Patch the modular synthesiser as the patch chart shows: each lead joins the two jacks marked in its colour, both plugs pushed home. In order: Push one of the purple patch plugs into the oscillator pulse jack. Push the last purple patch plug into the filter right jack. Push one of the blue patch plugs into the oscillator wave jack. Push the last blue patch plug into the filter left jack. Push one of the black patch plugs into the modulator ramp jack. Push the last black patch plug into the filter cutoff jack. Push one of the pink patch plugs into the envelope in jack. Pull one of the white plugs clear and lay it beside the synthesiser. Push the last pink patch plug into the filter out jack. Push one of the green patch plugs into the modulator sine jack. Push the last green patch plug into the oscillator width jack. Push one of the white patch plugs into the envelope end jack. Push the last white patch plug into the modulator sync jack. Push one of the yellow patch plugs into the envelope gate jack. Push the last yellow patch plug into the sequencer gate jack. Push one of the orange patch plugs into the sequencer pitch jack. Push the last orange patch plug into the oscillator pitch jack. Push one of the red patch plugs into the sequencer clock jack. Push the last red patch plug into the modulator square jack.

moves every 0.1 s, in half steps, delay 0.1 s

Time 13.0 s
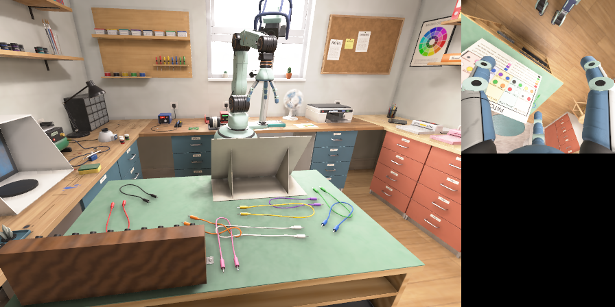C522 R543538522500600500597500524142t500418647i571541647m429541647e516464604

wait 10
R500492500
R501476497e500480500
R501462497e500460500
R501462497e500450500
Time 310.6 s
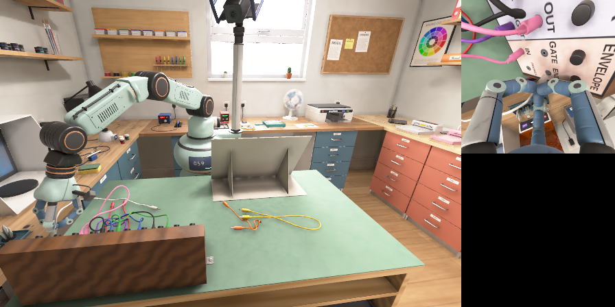C522 R384603357480595475442468425001t500491633i505503631m492506633e427518449

R502508492t500507496i496497497
R501504494
hold
Rm509494493
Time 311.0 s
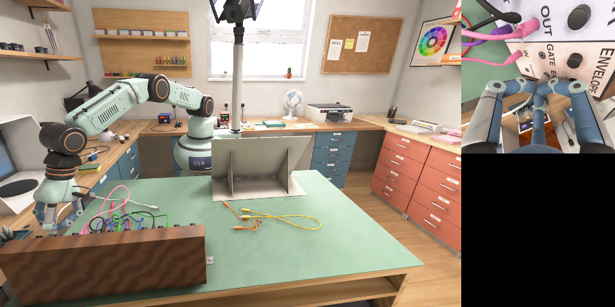C522 R385604356480595475442469425001t500491633i505503631m491506634e427520449

hold
hold
hold
R501506494
R503508493t500511492i490494492m515491488
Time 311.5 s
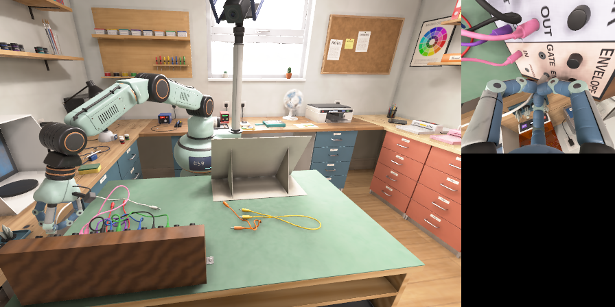C522 R385604356480595475442468425001t500491633i505503631m492506633e427520449

R503510491t500517486i483490484m521487479
R502512489t500520484i481489480m524485475
R502512489m524485474
hold
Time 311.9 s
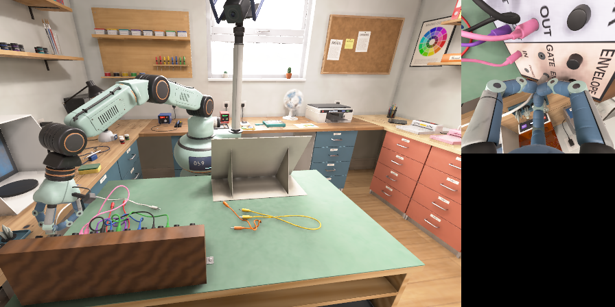C522 R385604356480595475442468425001t500491633i504503630m491506633e427521448

hold
hold
R502502499
R501500502t500516486i485490485m521487479
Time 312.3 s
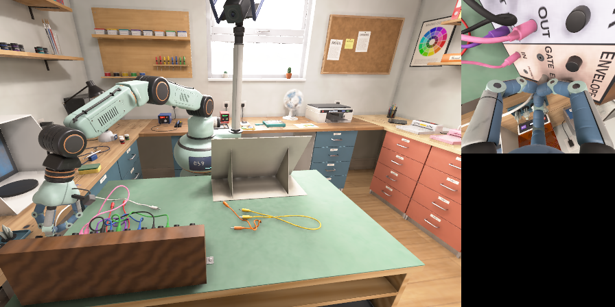C522 R385605355480595475442468425001t500491633i504503630m491506633e427522448

Rt500504494i497498495m508494490
Rt500492500i510505502m495502498
Rt500489501i513507503m491504499
Rt500488502i512507504m489505501
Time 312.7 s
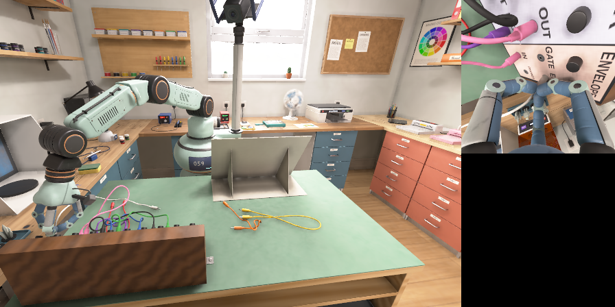C522 R385605355480595475442468425003t500490632i506503629m491506632e427521448

Rt500494500m493503501
Rt500499499m498501501
hold
hold
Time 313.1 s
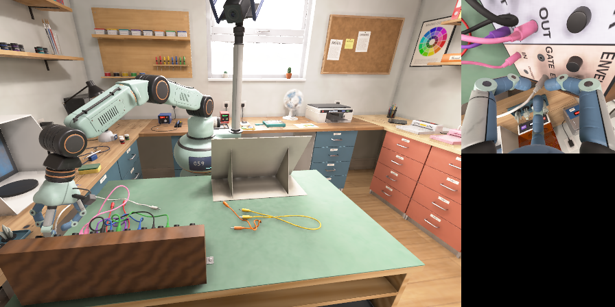C522 R385605355480595475442468425025t500480633i517510633m482510633e427521448

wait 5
R507478503
R512454504498498501500
R514428513497492499500
R515418526498484497500
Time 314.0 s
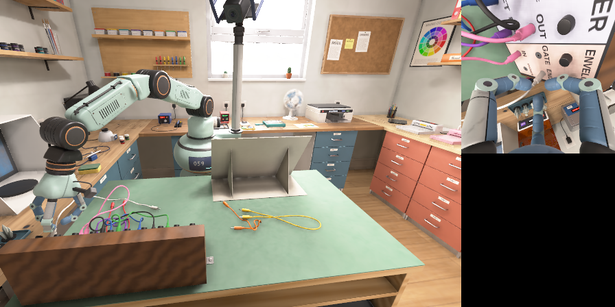C522 R387599356480595474443468424025t500480633i517510633m482510633e428516449

R522428553503472491500
R532456578509464484500t500501500i499499500m501499500
R537484591509460482500t500504498i496497497m505497497
R539506595510462479500t500501500i499499500m501499500
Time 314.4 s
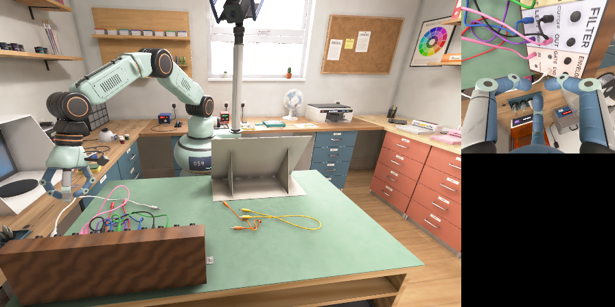C522 R393586369494596473459473413023t500480633i517510633m483510633e430498459

R541524594508462477500t500504498i495497497m505497497
R541534591506464477500t500499501i500500501m500500501
R540542589501466477500t500500501m499501501
R539546587498468477500
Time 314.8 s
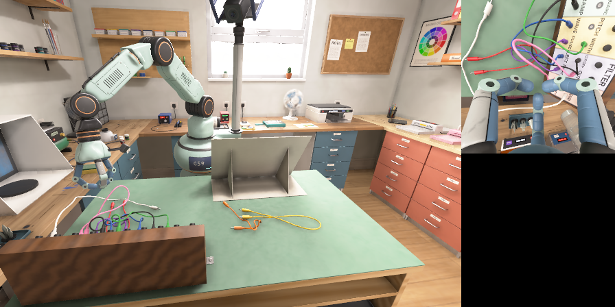C522 R402591389515596478481481404017t500483632i514508631m486508631e429488467

R539552587497470475500i501501501
R538554583496474476500
R539558580493476476500
R540564575490478478500
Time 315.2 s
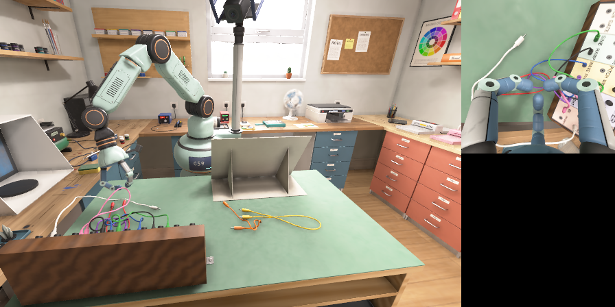C522 R411602407536591480498479402019t500482633i515509633m485509633e425485472

R537570557489480481500
R536576538490482482500
R526564516495488489500
R517546503501494494500
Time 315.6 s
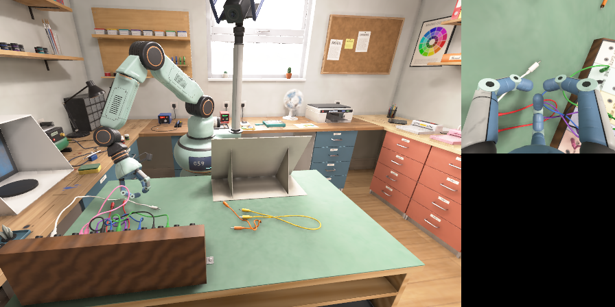C522 R420617418551584480508472404020t500482633i515509633m485509633e419491469

R509522499
hold
R500500500
hold
R502502499
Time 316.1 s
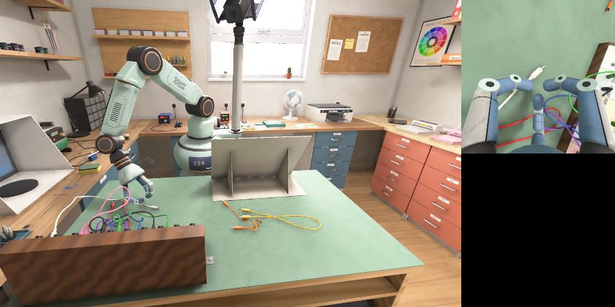C522 R421621418552583481509472404020t500482633i515509633m485509633e417496466

R509512499500498500500
R519524499
R520528498500498500500
R516526499500498500500
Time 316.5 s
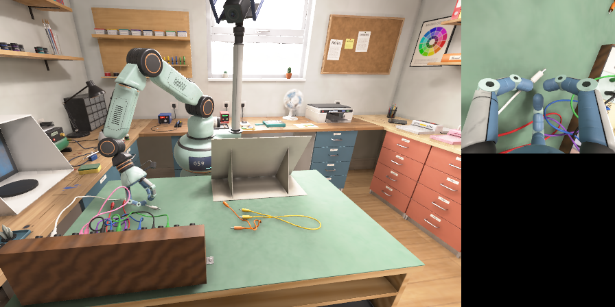C522 R424625418553583482510472405020t500482633i515509633m485509633e418498465

R507522500
R503520501
R502518499
R500518500
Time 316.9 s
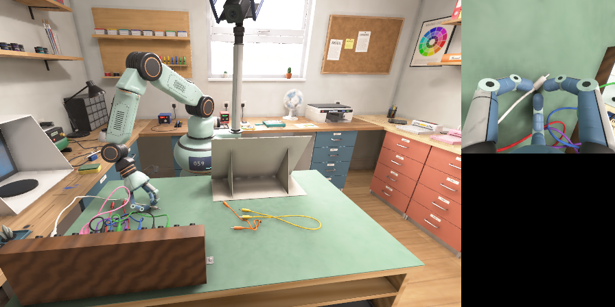C522 R425630418553583482511472405020t500482633i515509633m485509633e418501462

R500512500
Rt500499500
hold
Rt500498501
Rt500504501i496497500m504497500
hold
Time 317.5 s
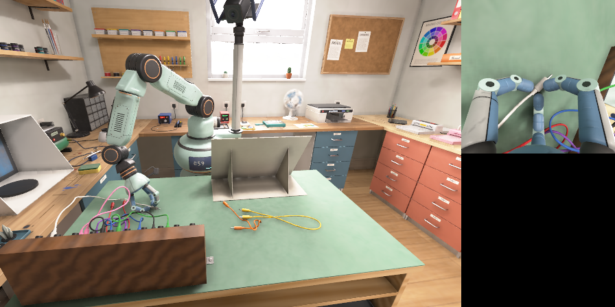C522 R426631418553583482511473404019t500483631i515509633m485510632e417503462

Rt500504501i496497500m504497500
Rt500504501i495498500m504497500
Rt500504500i499500500m502498500
Rt500505500i500501500m500500499
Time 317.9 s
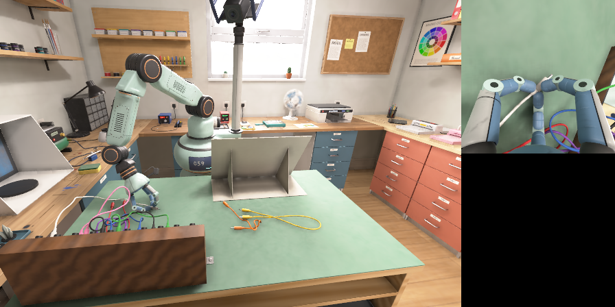C522 R425631418553583482511472404010t500488633i512506633m489507633e417503462

Rt500501499i497499499m502498498
Rt500502498i494497497m505496497
Rt500502497i493496496m506495496
Rt500503497i494497497
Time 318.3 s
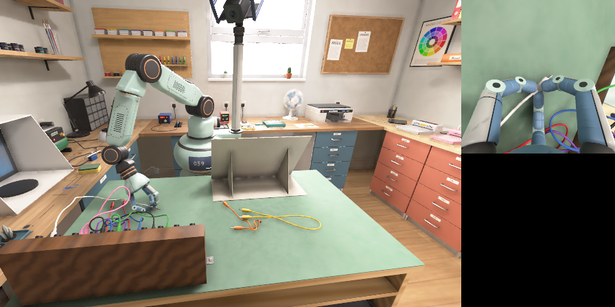C522 R425631418553583482511472405009t500489633i512507633m489507633e417503462

hold
Ri498499500
hold
hold
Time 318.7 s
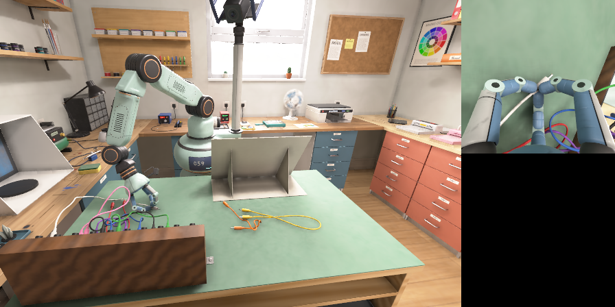C522 R425631418553583482511472405007t500489633i509505630m490507633e417503462

R503486501498500501500
R503466501498502501500i500500501
R507436500507512500500t500504498i499499501
R513414498517524496500t500503498i497499498m504497497
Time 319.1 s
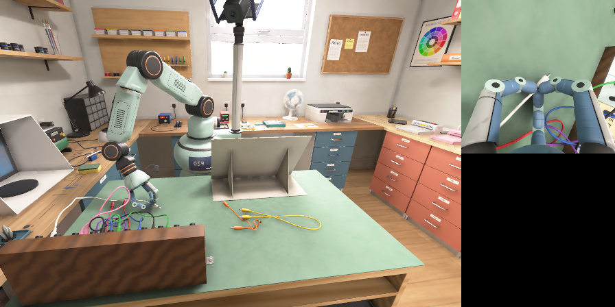C522 R426626418552583481510472404005t500490632i509505631m491506632e418500463

R520400498522530497500
R527394496525532497500t500504498i496498498m505496497
R531392496523534498500i496498498m506496496
R534392496522534500500t500505497
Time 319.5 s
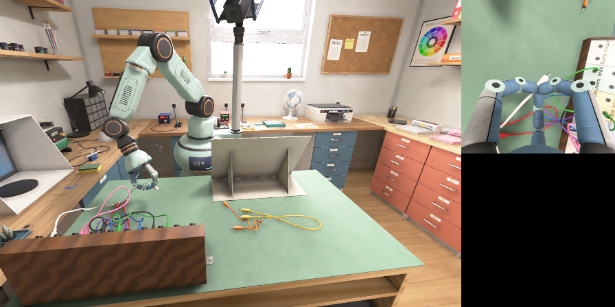C522 R430604417549586483487488402004t500490632i508504630m491506633e427484472

R536392492520532501500i497498499
R539396485520532501500t500505497m506495495
R543410468518530502500
R547426448517528503500
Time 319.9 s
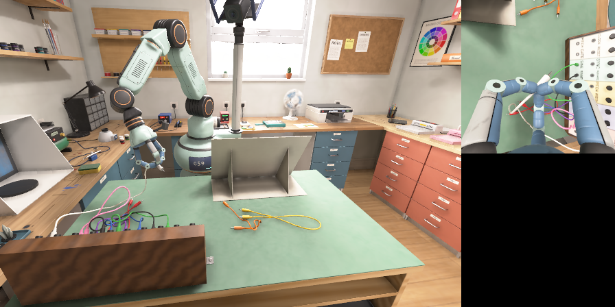C522 R438581415543589484463502407002t500491632i506503630m492507633e440471483

R546460422517528503500
R543496404521532502500
R537526399524534503500
R531544401524538503500
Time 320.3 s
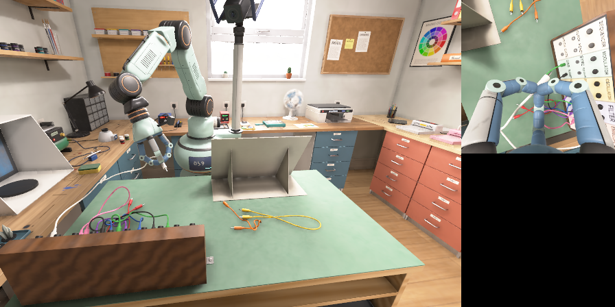C522 R448575398537592489443513419002t500491632i506503630m492507633e446473479

R528556403522542504500
R525562407520542508500
R522568419518542509500
R518572431516542509500
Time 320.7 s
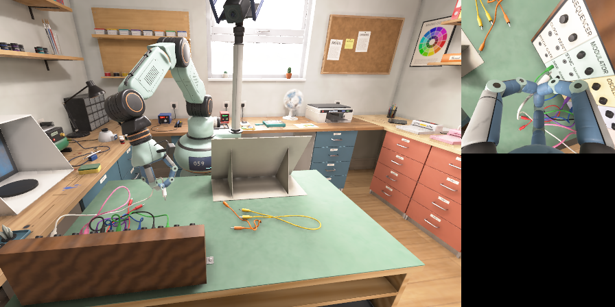C522 R454587378530595495421522443002t500491632i506503630m492507633e447489461

R511564453511526505500
R504546478
R500526493500502500500m505495496
Rt500504498i499499500m504496497
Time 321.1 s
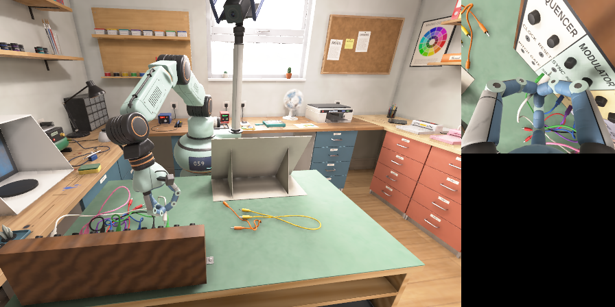C522 R456599369526597498413523457002t500491632i506503630m492507633e449504450

hold
hold
R498512497498500501500
R498518494498502501500
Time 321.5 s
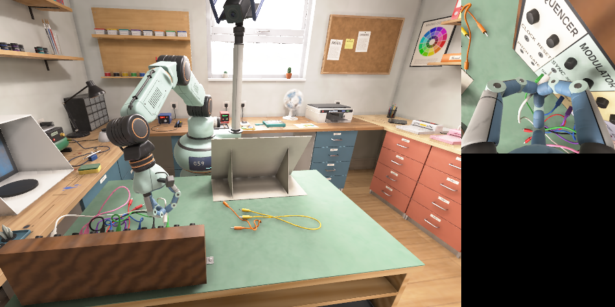C522 R456599369526597497412522457002t500491633i506503630m492507633e449505450

R499514496
hold
hold
hold
R496506501i498499499m505495496
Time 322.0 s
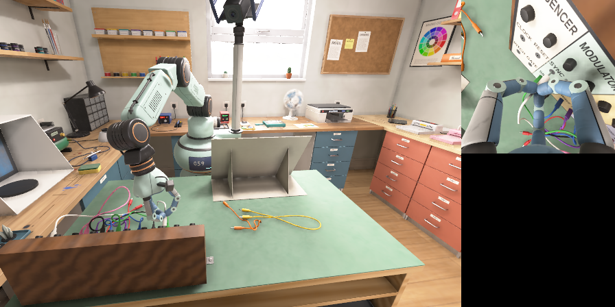C522 R455602368525597497412522458002t500491633i506503630m492507633e449506449

R494514502
R495514503
R497510502t500505497
R497506499
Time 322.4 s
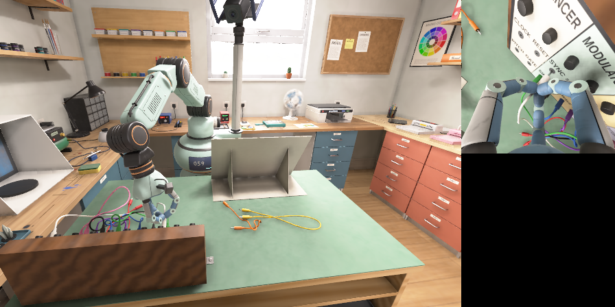C522 R455604369526597497412522458002t500491633i506503630m492507633e449507449

R501506497m506495495
R505500489i497498499m507494495
R509498482t500506496i497498498m507494494
R508502480i496498498m508494494
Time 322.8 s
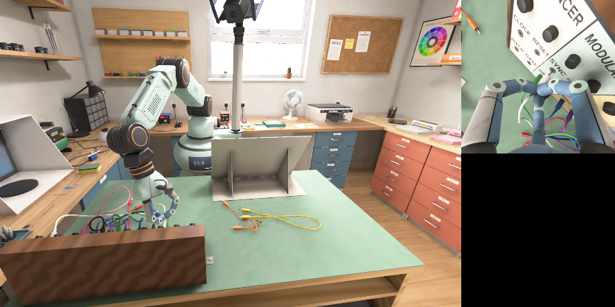C522 R455604369526597497412522458002t500491633i505503630m491506633e448507449

R505510482
hold
Rt500505498i499500500m507497497
hold
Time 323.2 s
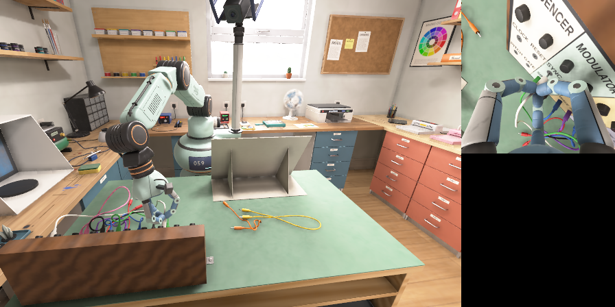C522 R455603367525597497412522458002t500490633i505503630m490505632e449509448

hold
R503508498
R502502503
R501496509
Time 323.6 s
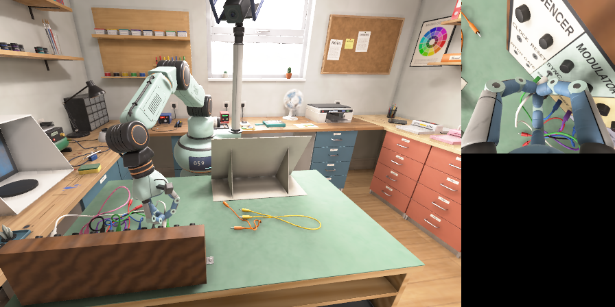C522 R455603367525597497412522458002t500490633i505503630m490505633e449508448

R499492513t500506496i498499498m507496495
R500492510t500505497i498498499
hold
R500500500
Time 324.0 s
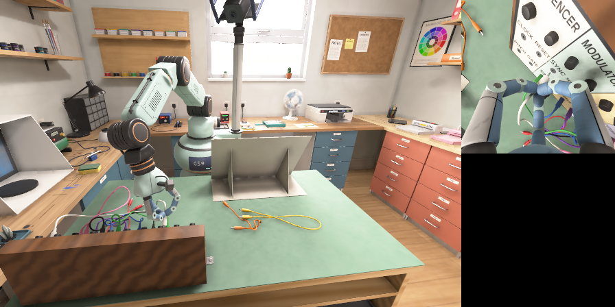C522 R455602369525597496412522458002t500491633i505504630m491506633e449505450

Rm506495495
hold
R499498496
R499496491
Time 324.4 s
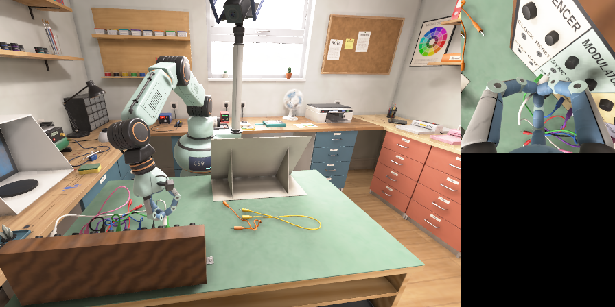C522 R455602369525597497412522458002t500491633i505504631m491506633e449505450

hold
hold
R500498500
hold
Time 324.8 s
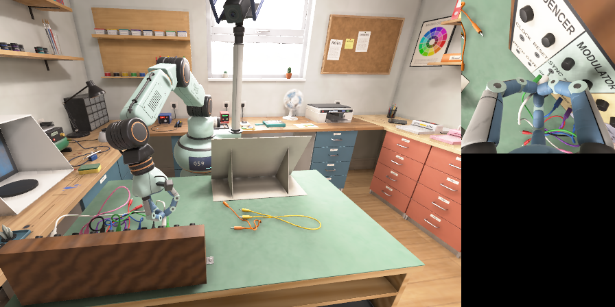C522 R455601368525597497412522458002t500491633i505504631m491506633e449506449

R500500500
R500506500
R498512501
R498512501
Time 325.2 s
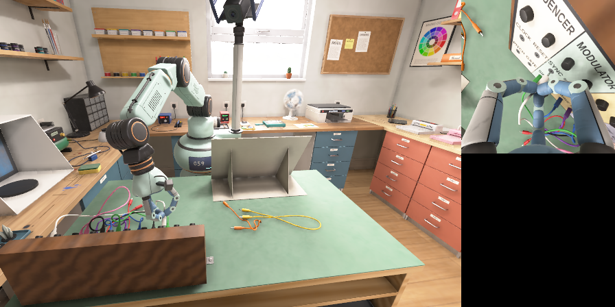C522 R455601368525597497412522458002t500491633i505504631m491506633e449506449

R498508501
R498506501
R499506498
R504502492
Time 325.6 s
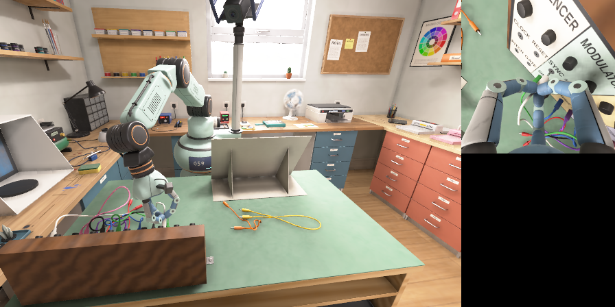C522 R455603368525597497412522458002t500491633i505504631m491506633e449507449

R508502487t500506496i497498498m507495495
R509506484m508494494
R505510487t500507495i496497497m509494494
R504512488
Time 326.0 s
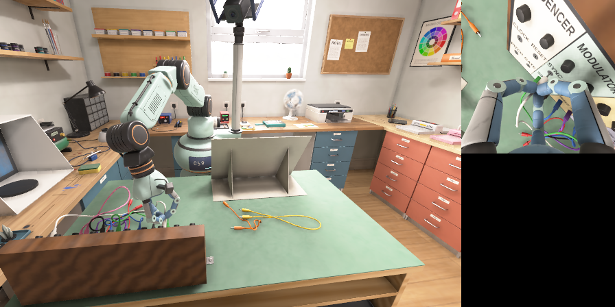C522 R455603367525597497412522458002t500490633i505503630m490506633e449508448

Rt500506497i499499499m507496497
hold
hold
R503508498
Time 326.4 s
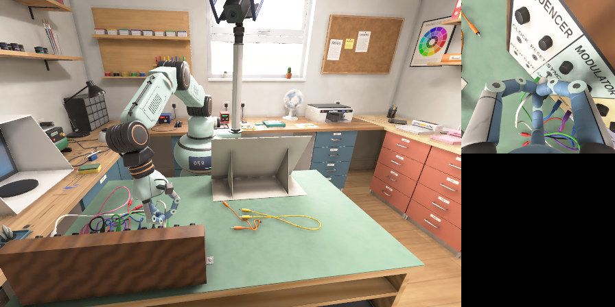C522 R455603367525597497412522458002t500490633i505503630m490505632e449509448

R502502506
R501496509
R501492512t500506496i498498498m507495495
R500490510m507495495
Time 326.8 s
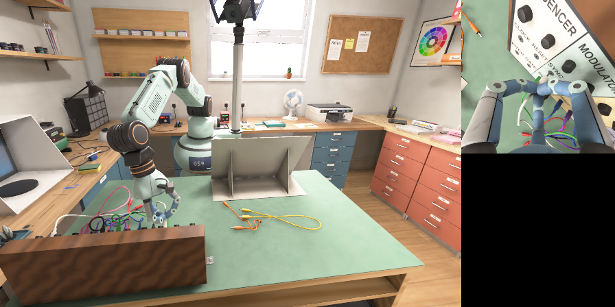C522 R456603368525597497412522458002t500491634i505503631m491506634e449507449

hold
hold
hold
hold
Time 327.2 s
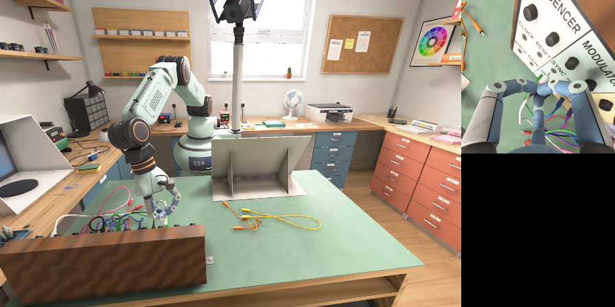C522 R456601369525597497412522458002t500491633i505503631m491506634e449505450

R498498494
R496498491
hold
R499500498
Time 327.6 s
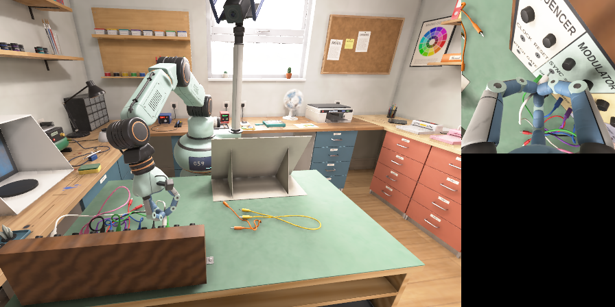C522 R455601368525597497412522458002t500491633i505503631m491506634e449506449

hold
hold
R500506500
R498512501
R499512503
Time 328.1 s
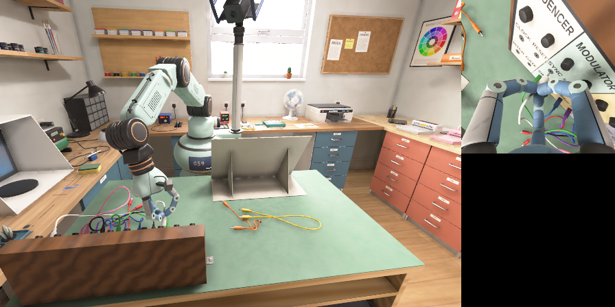C522 R455601368525597497412522458002t500491633i505503631m491506634e449507449

R499508503
R498506501
R499506498
R504504492
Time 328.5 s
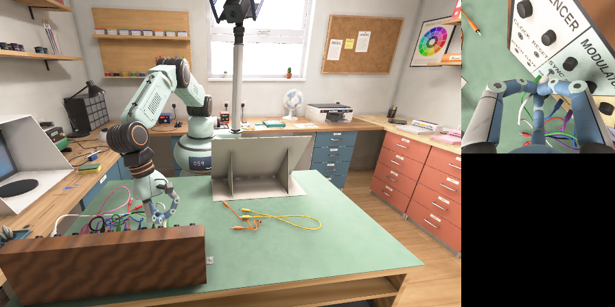C522 R455603368525597497412522458002t500491633i505503631m491506634e449507449

R508504487t500506496i497498498m508494494
R507506485t500507496
R507512485i496497497
hold
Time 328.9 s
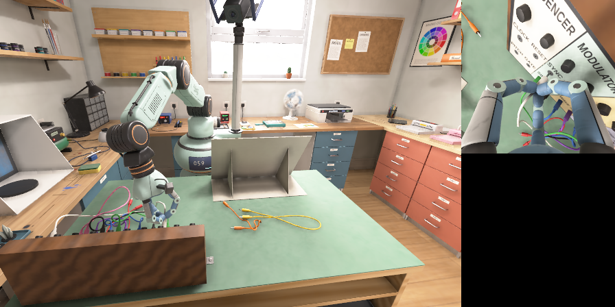C522 R455603367525597497412522458002t500490633i505503630m490506633e449508448

Rt500506497i499499499m507496496
R502514489
hold
R503514491
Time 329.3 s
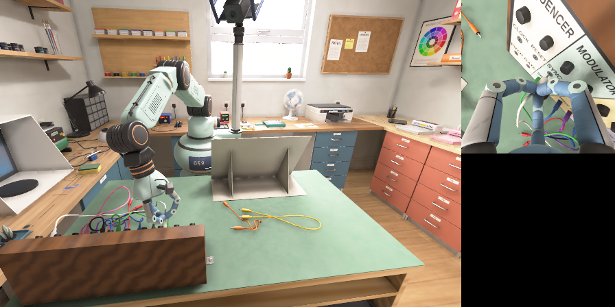C522 R456603367525597497412522458002t500490633i505503630m490506632e449509448

R504512495
R501506502
R500500507
R501494512
